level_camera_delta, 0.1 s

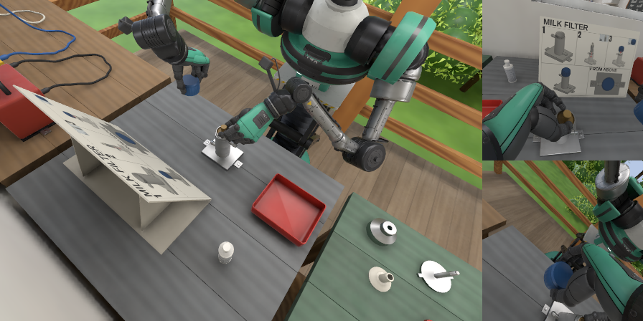R -105 444 546, 1 100 0, 47 0 88, 47, tips 15 15 124, 24 77 125, 6 76 125, -10 43 56, -22 42 51. L 3 499 430, -63 72 30, 42 0 91, 13, tips 15 -27 124, 16 -67 125, 6 -43 74, -10 -41 66, -22 -39 60. Base. Camera 1480, 8 83 54, 100 -9 0

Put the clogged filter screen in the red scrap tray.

R500500500500500500485t502528494i498485497m500486496r500500500l501500501 L499501500500500500495t500496500i500504500m499500500r500500500l500500500 B500500500
